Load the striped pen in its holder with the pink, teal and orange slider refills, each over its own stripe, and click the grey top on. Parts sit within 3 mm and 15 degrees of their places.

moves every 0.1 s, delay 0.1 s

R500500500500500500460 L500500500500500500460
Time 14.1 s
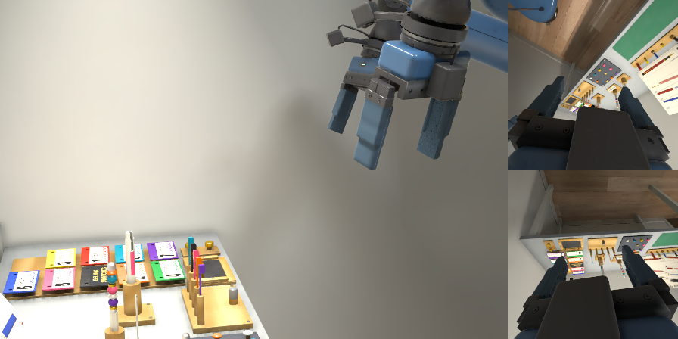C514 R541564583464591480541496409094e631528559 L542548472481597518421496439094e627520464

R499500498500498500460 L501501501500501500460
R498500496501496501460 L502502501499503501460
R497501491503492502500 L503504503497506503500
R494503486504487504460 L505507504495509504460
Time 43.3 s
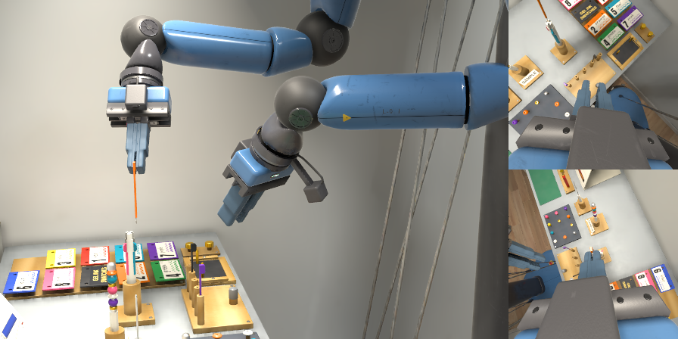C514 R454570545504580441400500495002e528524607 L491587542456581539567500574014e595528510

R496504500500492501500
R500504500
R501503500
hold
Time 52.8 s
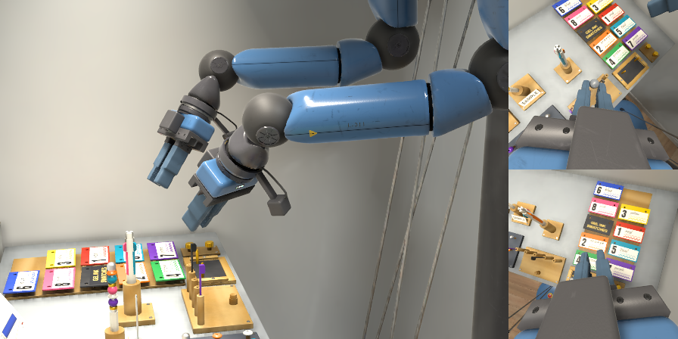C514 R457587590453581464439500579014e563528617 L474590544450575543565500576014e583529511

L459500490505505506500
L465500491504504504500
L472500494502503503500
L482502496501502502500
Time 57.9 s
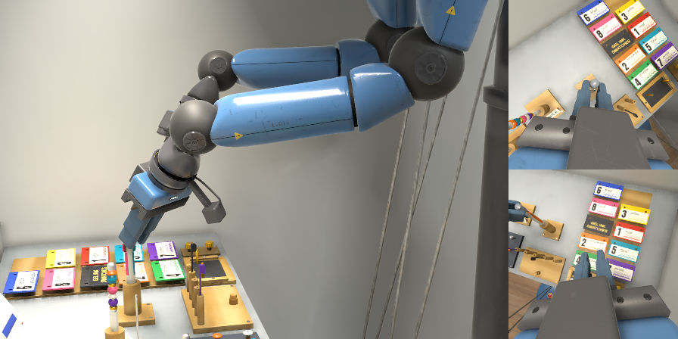C514 R457587590453581464439500579014e563528617 L453596540451582531553500585014e558526514

L503503502500468499500
L502503502500468499500
L501503502500467499500
L500503502500466499500
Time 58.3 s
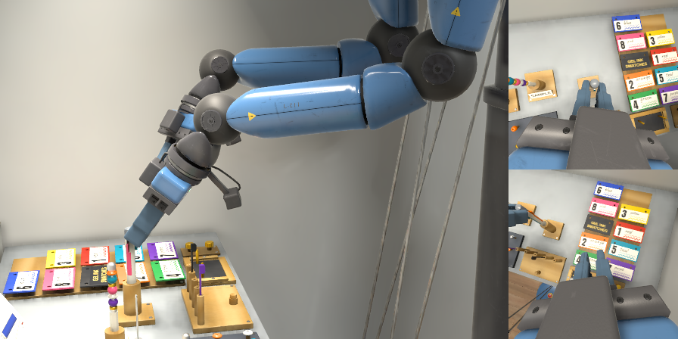C514 R457587590453581464439500579014e563528617 L454596540442581508514500599014e562527516

L501503502500466499500
L501503503500465499500
L500503502500464499500
L500502502501470499500
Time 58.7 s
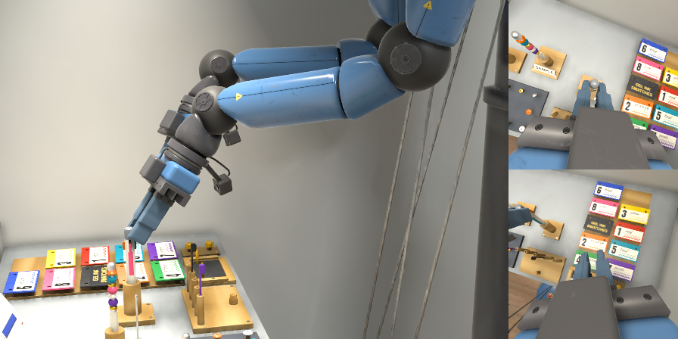C514 R457587590453581464439500579014e563528617 L454596542448581475457500590014e555524523

L500502501501480499526
L501502501501489500500
L501502500501495500500
hold
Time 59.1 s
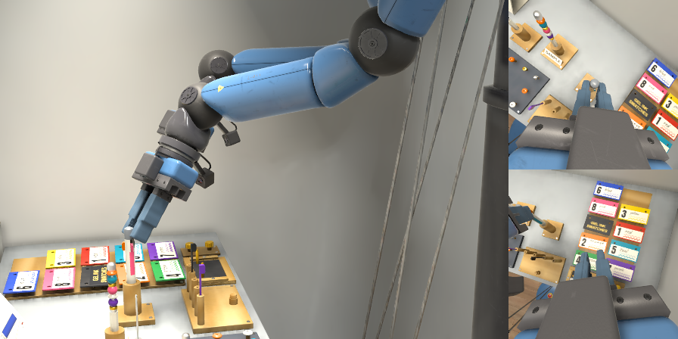C514 R457587590453581464439500579014e563528617 L454596542456581462435500576014e546520530

L501502500
hold
R500500500500500500526
L500498500
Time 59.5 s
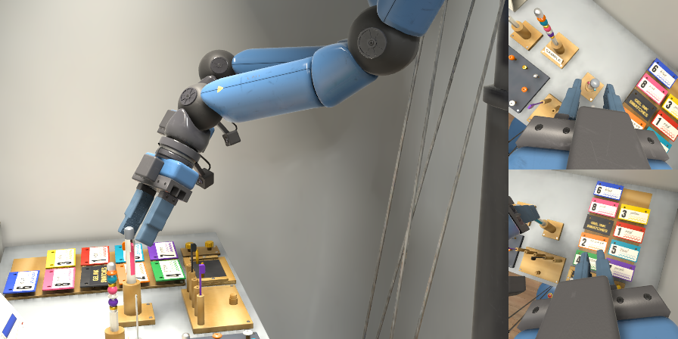C514 R457587590453581464439500579014e563528617 L454596542456582462434500575040e546519530

L501493500
L506486498500503500500
L513479496500507500500
L522475492500511500500
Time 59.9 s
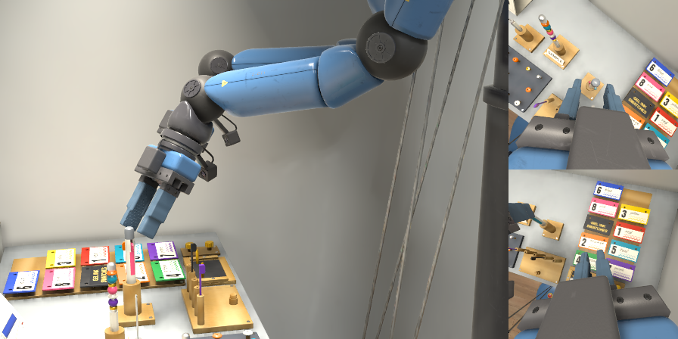C514 R457587590453581464439500579014e563528617 L456592542455582464437500577040e549521528

L529476489500515500500
L531480488500516500500
L530485489499515500500
L523490492499512500500
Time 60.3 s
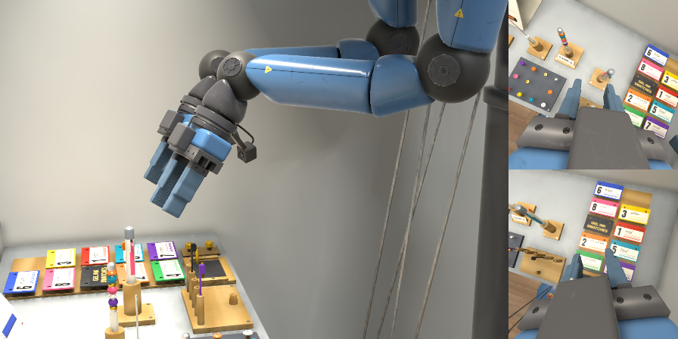C514 R457587590453581464439500579040e563528617 L468582537449582475455499589040e567527518

L513495496500507500500
L505498498500503500500
hold
hold
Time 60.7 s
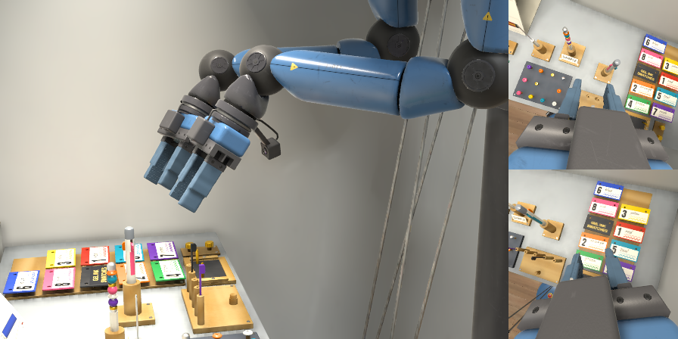C514 R457587590453581464439500579040e563528617 L473580535447582479464500593040e577529514

hold
L501500500
hold
hold
hold
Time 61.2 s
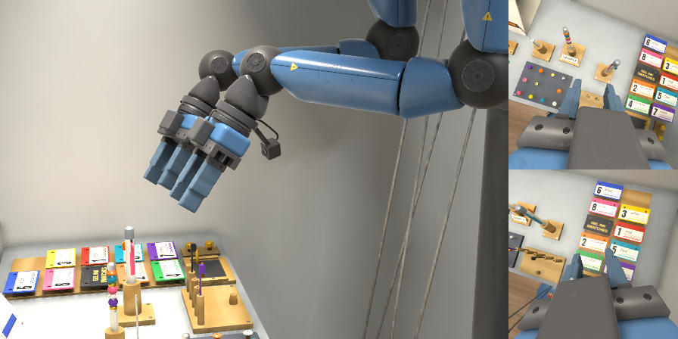C514 R457587590453581464439500579040e563528617 L473580535447582479463500593040e577529514

hold
hold
hold
hold
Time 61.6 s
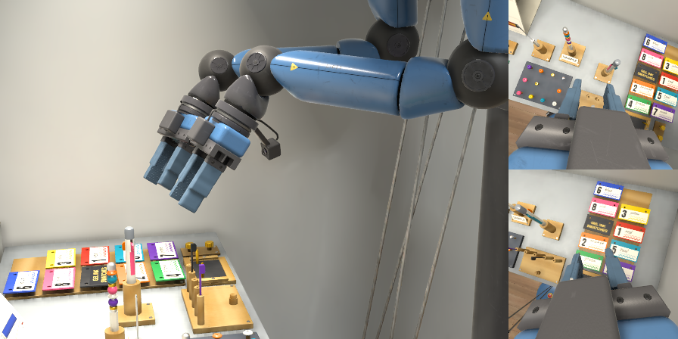C514 R457587590453581464439500579040e563528617 L473580535447582479463500593040e577529514

hold
hold
hold
hold
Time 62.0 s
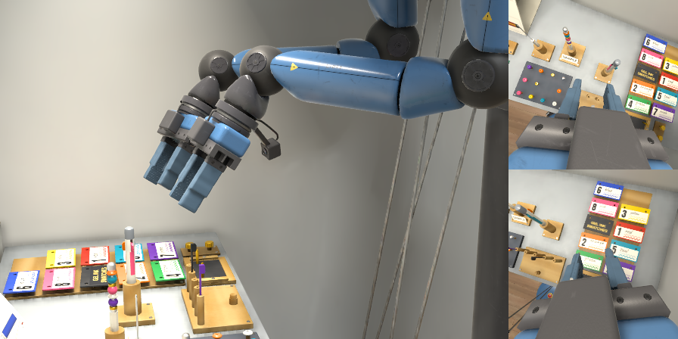C514 R457587590453581464439500579040e563528617 L473580535447582479463500593040e577529514

done
